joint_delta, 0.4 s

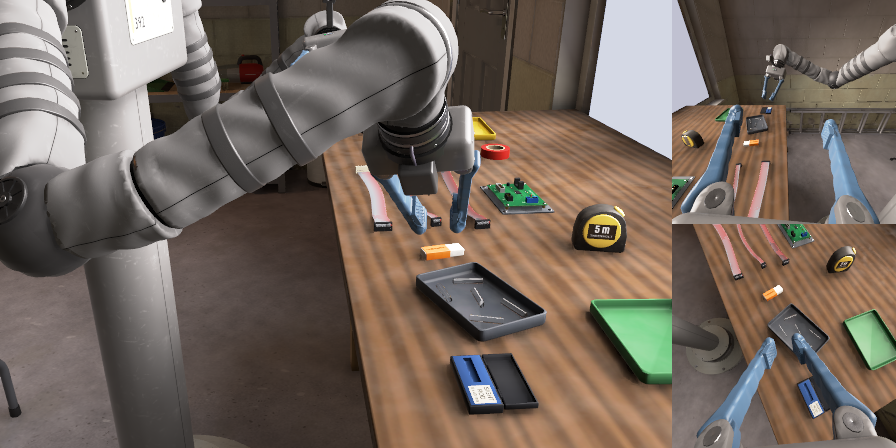R joints 27 46 -6 97 -136 118 -104, 538 -325 144, 19 59 -78, 98 -14 14, 26. L joints 1 17 3 132 -112 91 -83, 385 62 248, 18 -98 -7, -97 -16 -17, 124. Camera 493 -975 415, -10 91 -40, 99 10 -1

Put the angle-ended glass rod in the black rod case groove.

R697441239312434553342500 L500500500500500500500500
